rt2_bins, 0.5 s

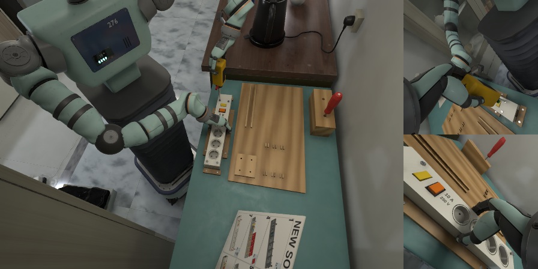R 379 162 37, -1 -1 -100, 81 58 -1, 54, tips 13 7 105, 18 74 105, 4 74 105. L 282 268 243, 0 1 -100, -14 99 1, 37, tips 14 -14 105, 18 -65 105, 4 -62 105. Base. Camera 731 -160 819, -42 28 -86, 68 73 -9

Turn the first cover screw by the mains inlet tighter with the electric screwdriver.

0 128 128 128 128 128 128 129 128 128 128 128 128 128 128 128 128 128 128 122 127 128 128 185 128 128 128 128 128 128 128 128 128 128 128 128
